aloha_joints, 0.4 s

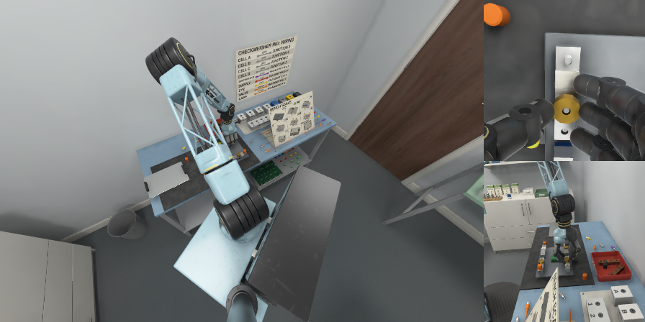R joints 27 55 -33 105 51 35 118, 455 -511 84, 0 0 -100, -86 50 0, 23, tips 0 -22 175, 30 17 177, 0 24 179, -30 18 177. Torso joints 627. Base. Camera -24 140 968, 28 -50 -82, -87 -49 0
[0.478, 0.968, -0.575, 1.833, 0.884, 0.618, 2.059, 0.15, 0.000, -0.022, 0.175, 0.030, 0.017, 0.177, 0.000, 0.024, 0.179, -0.030, 0.018, 0.177, 0.627, 0.000, 0.000, 0.000]

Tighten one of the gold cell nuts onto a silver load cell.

[0.388, 1.025, -0.703, 1.832, 1.022, 0.699, 2.616, 0.14, 0.000, -0.022, 0.175, 0.030, 0.017, 0.177, 0.000, 0.024, 0.179, -0.030, 0.018, 0.177, 0.627, 0.000, 0.000, 0.001]
